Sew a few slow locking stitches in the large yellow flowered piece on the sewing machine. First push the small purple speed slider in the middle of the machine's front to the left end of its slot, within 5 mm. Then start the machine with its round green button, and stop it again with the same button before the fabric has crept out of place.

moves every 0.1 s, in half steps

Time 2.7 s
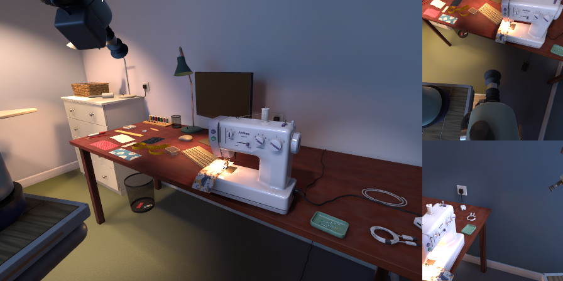C519 R470497330507557582600493496040e399417327

R498498499
R502504506499500498500
R507514517496498493500
R514526531492496488500
R520536544489496485500
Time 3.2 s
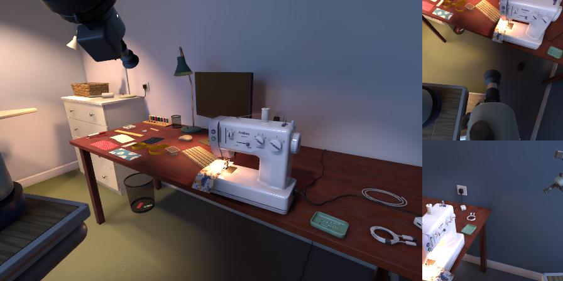C519 R472501335510560580599487498040e399417327

R527546554488496483500
R533554565488494483500
R536558570486494483500
R537560572486494483500
R535558573486494483500
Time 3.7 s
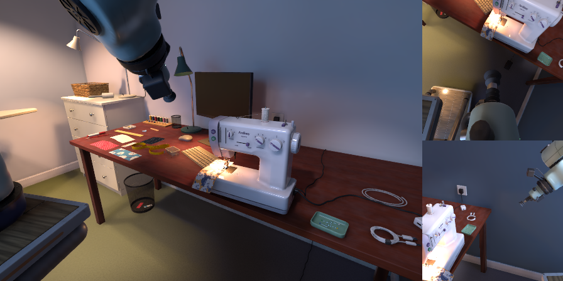C519 R482517354515567573596471507040e409419329

R535556573486494483500
R537556572488494481500
R537556574488494481500
R537556574486494483500
R535556575485494484500e565526520
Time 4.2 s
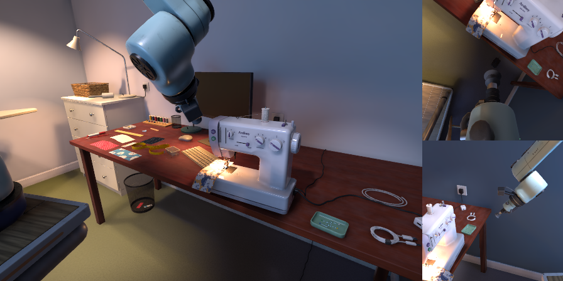C519 R492532373521572566590459516040e425423334

R537556574485494484500
R537554572487494485500
R535552575487492485500
R537552574485492484500
R538554576485492484500
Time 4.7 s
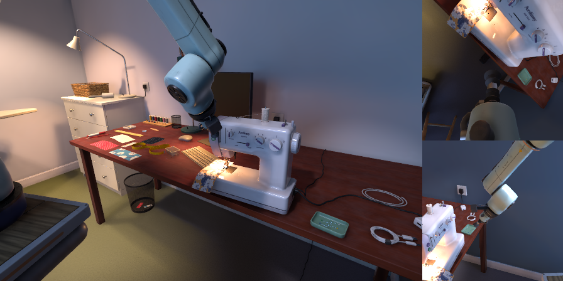C519 R503548394528577557581450529040e443433343

R538552576486492483500
R535548573487492485500
R533546567485492486500
R528538558485494486500
R523530547486494488500
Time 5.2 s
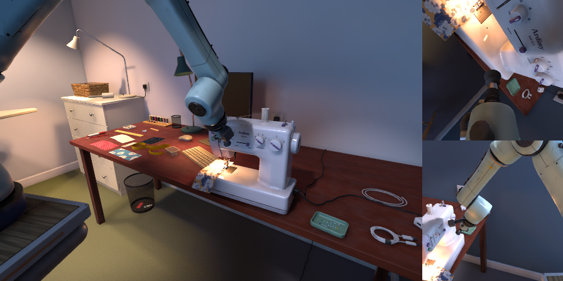C519 R513563415535581548571444543040e453445361

R515520535488494489500
R509512522491496492500
R505504511496498495500
hold
hold
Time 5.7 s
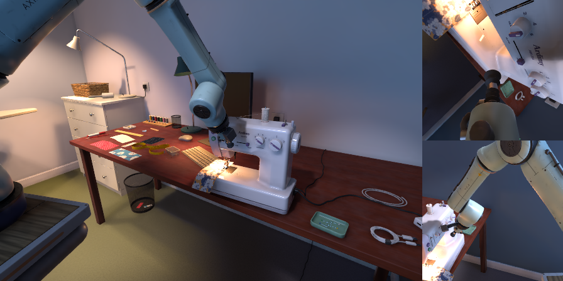C519 R516566420538581545566443548040e452449371

hold
hold
R497496497
R496494495
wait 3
R507502496
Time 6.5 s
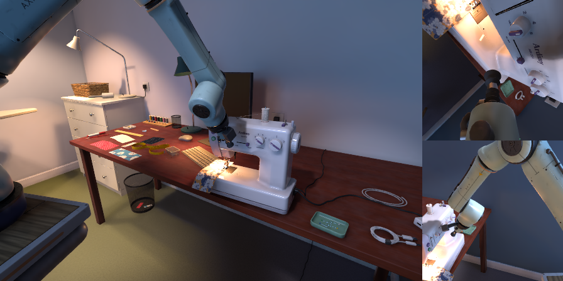C519 R515565420538581545566443548040e452449370

R517506495
R527508494
R536510493
R543514495
R546512500
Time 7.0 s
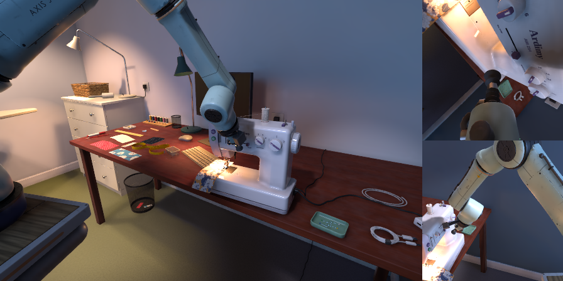C519 R524569419537581545566443548040e456454372

R544510505498502501500
R537506512
R524500516
R515498514
R511494515
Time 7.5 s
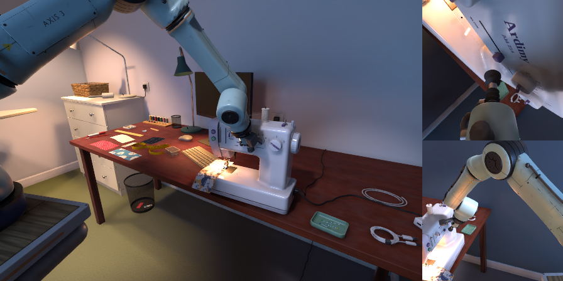C519 R534571422537582544567444548040e458460380

R505494515
R497494511
R490494507
R482494510
R475496514
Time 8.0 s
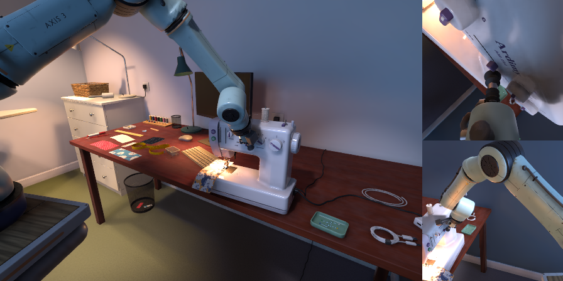C519 R533570426537582544567444548040e456461383

R471496515
R469496516
R471496515
R474498512
R480496510
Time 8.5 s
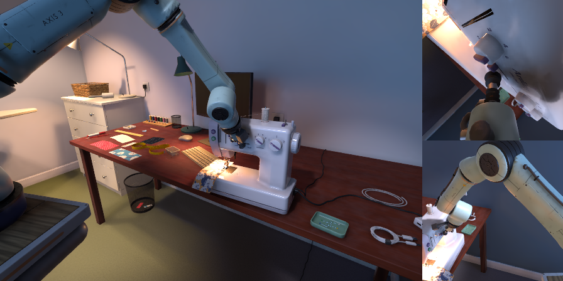C519 R526570430538582544567443548040e452459384

R485496507
R491498505
R492498502
hold
hold
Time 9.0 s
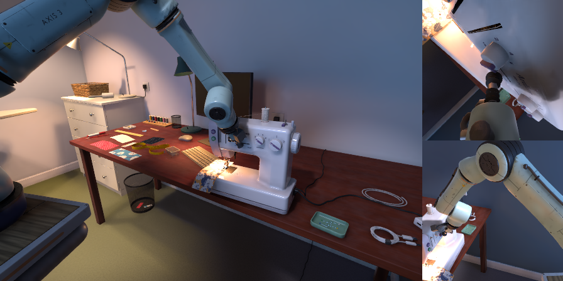C519 R525570430538582543567444548040e452458385

R493496492
R490496482
R482496482
R470496492
R458494507
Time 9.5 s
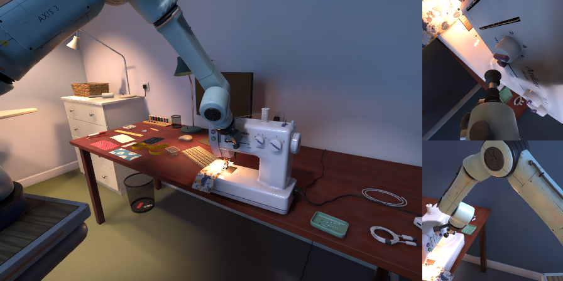C519 R521570428537582544567444548040e452456381

R450494513
R442494524
R441494533
R444496536
R448496537
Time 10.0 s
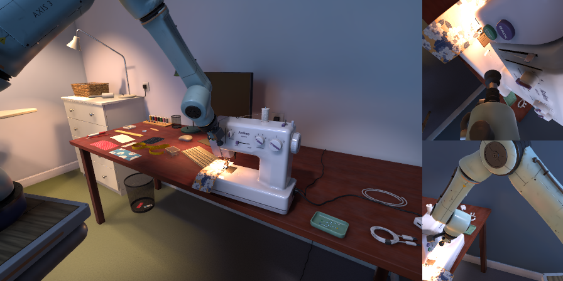C519 R508569434538582544567444548040e445452384

R460496533
R471498528
R481498520
R490498516
R496496507
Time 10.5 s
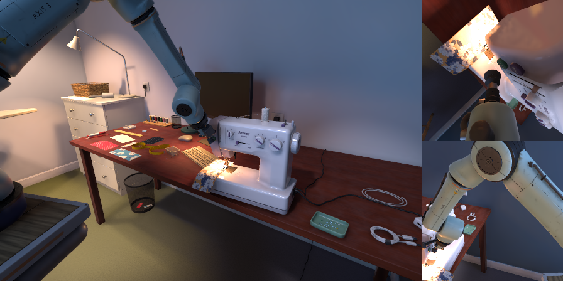C519 R499569442537582544567444548040e439452391

R496496501
hold
hold
R504502507502500499500
R512508517
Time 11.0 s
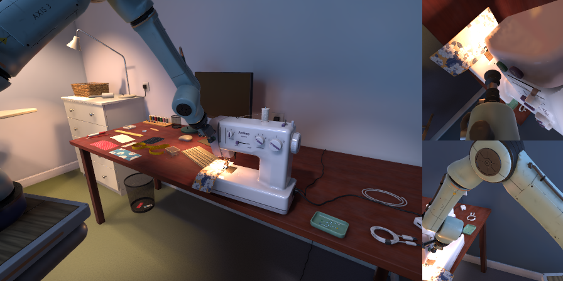C519 R500569444538582544567443548040e439453391

R512510519
R508506519
R505500511
R501498504
R496496493
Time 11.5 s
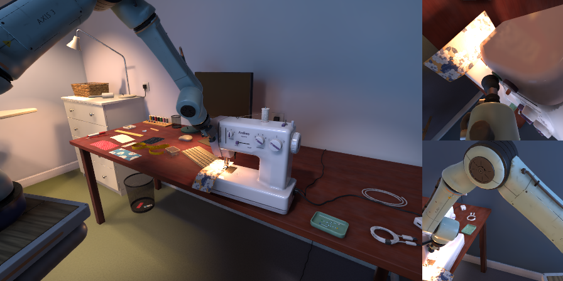C519 R502571447538581544567443548040e438456395

R491494484
R490490480
R488490483
R492492488
hold
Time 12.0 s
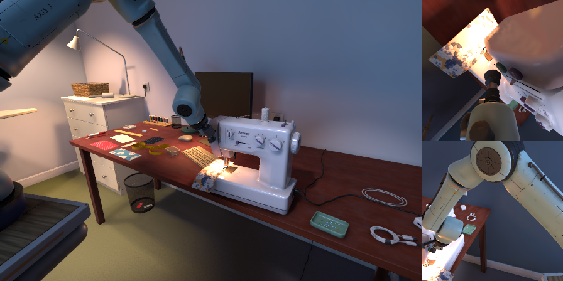C519 R500569443538581544567443548040e440452390

hold
R498498499
hold
hold
hold
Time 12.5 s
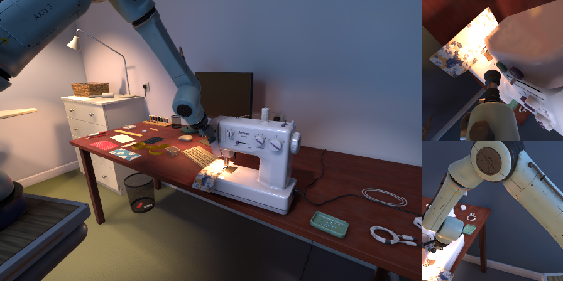C519 R500570443538581544567443548040e440453390

hold
hold
hold
hold
hold
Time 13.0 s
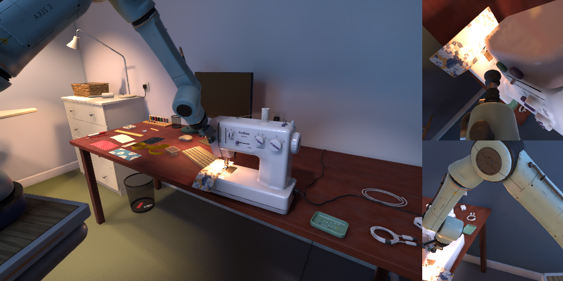C519 R500570443538581544567443548040e440453390

hold
hold
hold
hold
hold
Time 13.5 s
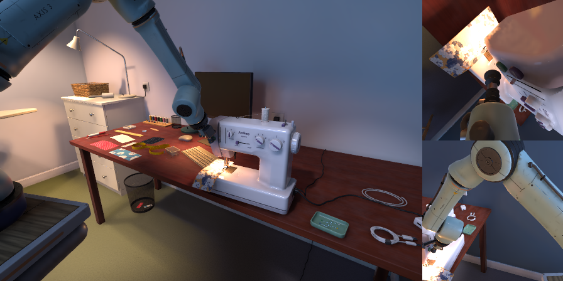C519 R500570443538581544567443548040e440453390

R504500505
R509504514
R508506519
R507504517
R505502511
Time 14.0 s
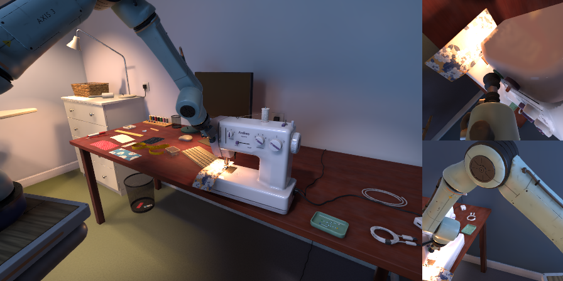C519 R502571447538581544567443548040e439456394

hold
hold
hold
hold
R496498493
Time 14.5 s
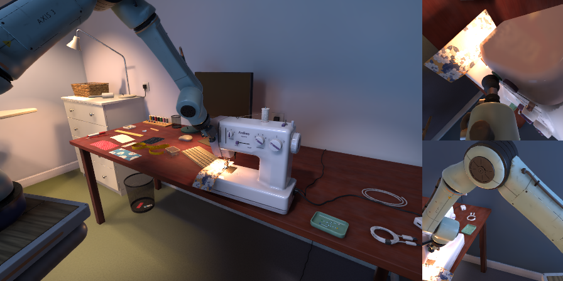C519 R502571447538581544567443548040e439456395

R488492483
R482484470
R476478461
R472472450
R468468443
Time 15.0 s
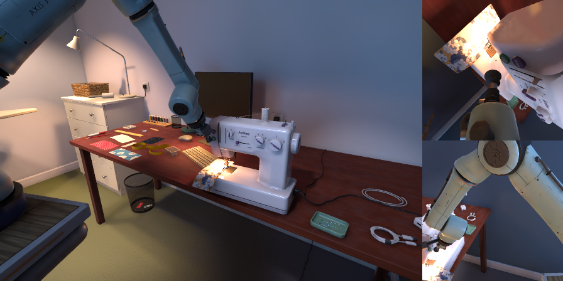C519 R498568440538581544567443548040e441448384

R466464437
R467464435
R471466438
R473470447
R480478462
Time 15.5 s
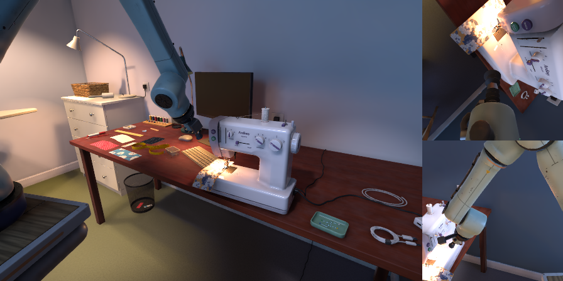C519 R490559424538581544567443548040e441438365

R488486474
R491492486
hold
hold
hold
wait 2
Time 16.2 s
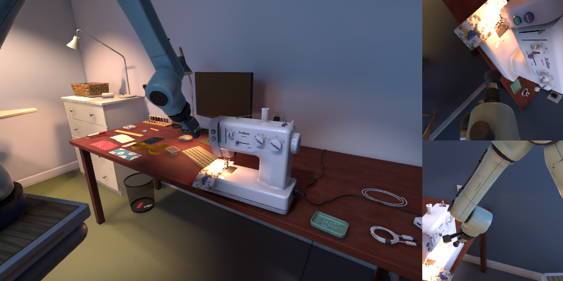C519 R488556419538581544567443548040e440436362

R500498500
hold
hold
hold
hold
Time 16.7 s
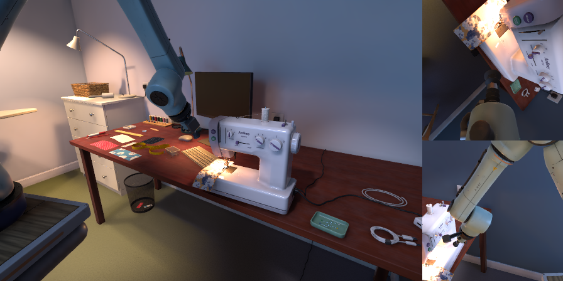C519 R488557419538581544567443548040e440436362

hold
hold
hold
hold
hold
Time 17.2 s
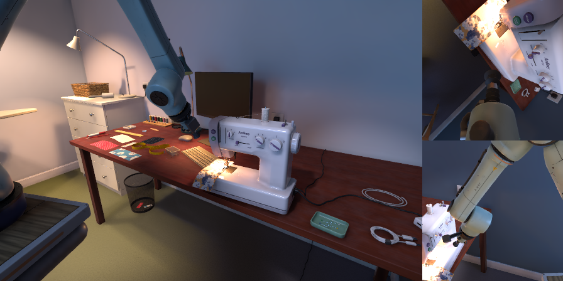C519 R488557419538581544567443548040e440436362

done
